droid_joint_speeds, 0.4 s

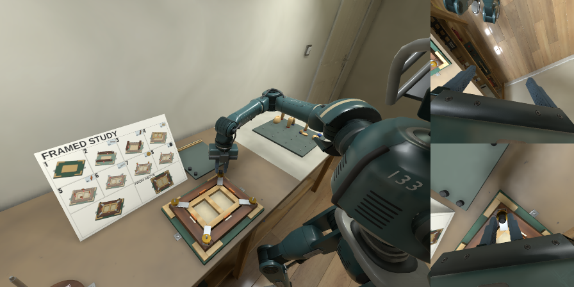R joints 74 66 -83 113 -99 86 135, 407 -301 882, 0 -1 -100, -100 -4 0, 24. L joints -19 123 29 124 120 -78 44, 349 290 1056, 0 0 -100, 0 100 0, 110. Torso joints 379. Base. Camera 482 296 1432, -6 -82 -57, -100 3 6

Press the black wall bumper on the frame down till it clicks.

[0.03, 0.01, 0.03, 0.01, 0.04, 0.05, 0.00, 0.78, 0.00, 0.00, 0.00, 0.00, 0.00, 0.00, 0.00, 0.00, 0.000, 0.000, 0.000, 0.000]
